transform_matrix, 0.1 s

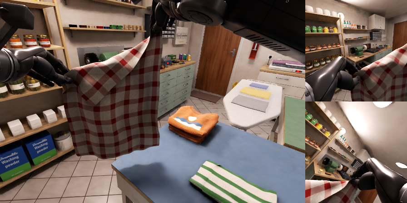R 562 -195 1360, 78 -6 -63, 63 -4 78, 0, tips 16 38 125, 22 51 126, 3 49 126, -13 47 122, -28 49 109. L 556 46 1227, 43 -55 -71, -89 -16 -42, 0, tips 16 -43 122, 21 -58 125, 4 -58 124, -12 -54 122, -28 -56 110. Base. Head -20 20. Camera 134 -32 1347, 84 -32 -43, -34 -94 4
right matrix: 0.074 0.625 0.777 0.562 0.997 -0.045 -0.059 -0.195 -0.002 0.779 -0.627 1.360; gripper: 0.000; thumb: 0.016 0.038 0.125; index: 0.022 0.051 0.126; middle: 0.003 0.049 0.126; ring: -0.013 0.047 0.122; little: -0.028 0.049 0.109
left matrix: -0.113 -0.894 0.434 0.556 -0.817 -0.165 -0.553 0.046 0.566 -0.417 -0.712 1.227; gripper: 0.000; thumb: 0.016 -0.043 0.122; index: 0.021 -0.058 0.125; middle: 0.004 -0.058 0.124; ring: -0.012 -0.054 0.122; little: -0.028 -0.056 0.110
base: 0.000 0.000 0.000
head: -0.352 0.350

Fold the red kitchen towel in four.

right matrix: 0.022 0.628 0.778 0.564 1.000 -0.013 -0.019 -0.186 -0.002 0.778 -0.628 1.357; thumb: 0.017 0.055 0.120; index: 0.020 0.040 0.122; middle: 0.004 0.044 0.124
left matrix: -0.175 -0.859 0.481 0.559 -0.865 -0.099 -0.492 0.066 0.470 -0.502 -0.726 1.239; thumb: 0.016 -0.048 0.120; index: 0.020 -0.053 0.123; middle: 0.004 -0.057 0.124
head: -0.351 0.353
